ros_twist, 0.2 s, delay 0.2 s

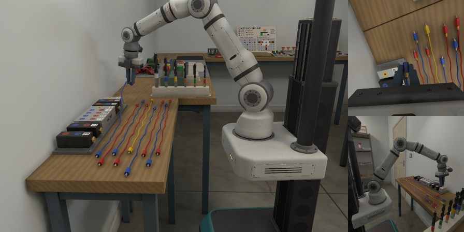R 582 -321 129, 9 -10 -99, -95 29 -12, 13. Base. Camera 397 1028 411, -2 -94 -33, -100 3 -2

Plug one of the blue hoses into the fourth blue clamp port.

twist: {linear: {x: 0.019, y: 0.134, z: 0.053}, angular: {x: 0.94, y: -0.39, z: -0.32}}
gripper: {position: 0.000}
cmd_vel: {linear: {x: 0.000, y: 0.000}, angular: {z: 0.00}}
